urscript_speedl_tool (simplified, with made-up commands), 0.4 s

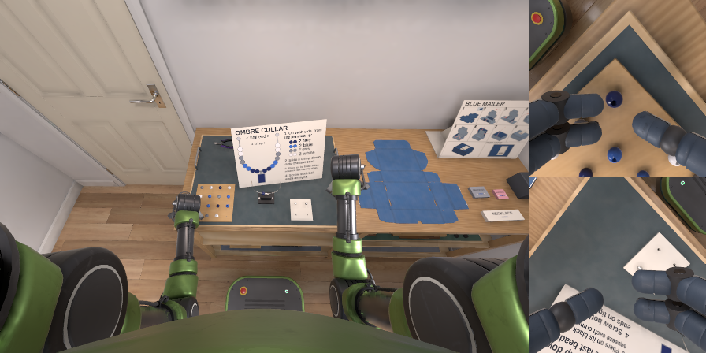R 278 741 378, 0 100 -1, -68 0 -74, 20, tips 0 -19 129, 12 18 131, -12 18 131. L -312 917 340, 0 100 0, -66 0 75, 20, tips 0 19 129, 12 -18 130, -12 -18 131. Base. Camera 1769, 0 87 50, 100 0 0

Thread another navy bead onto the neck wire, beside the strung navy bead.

right: speedl(in_tool([0.000, 0.000, 0.000, 0.00, 0.00, 0.00]), a=5)
right: rq_move(214)
right: set_thumb([0.000, 0.000, 0.000])
right: set_index([0.000, 0.000, 0.000])
right: set_middle([0.000, 0.000, 0.000])
left: speedl(in_tool([-0.002, -0.003, 0.057, 0.00, 0.00, 0.00]), a=5)
left: rq_move(214)
left: set_thumb([0.000, 0.000, 0.000])
left: set_index([0.000, 0.000, 0.000])
left: set_middle([0.000, 0.000, 0.000])
set_base([0.000, 0.000, 0.000])
